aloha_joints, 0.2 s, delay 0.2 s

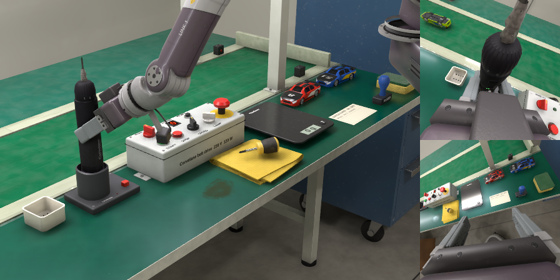R joints -18 0 56 107 -55 -30 -141, 400 23 1033, 39 56 -73, 66 -72 -20, 94. L joints 94 60 29 64 -54 -32 28, 120 796 909, 39 69 -61, 87 -49 0, 42. Torso joints 798. Camera -1101 650 1459, 90 -7 -43, -7 -100 0
[1.634, 1.042, 0.506, 1.116, -0.951, -0.567, 0.492, 0.45, -0.321, -0.009, 0.970, 1.860, -0.960, -0.523, -2.453, 1.00, 0.798]

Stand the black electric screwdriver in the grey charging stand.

[1.636, 1.143, 0.501, 1.039, -0.929, -0.579, 0.464, 0.34, -0.319, -0.009, 0.971, 1.860, -0.960, -0.524, -2.454, 1.00, 0.798]
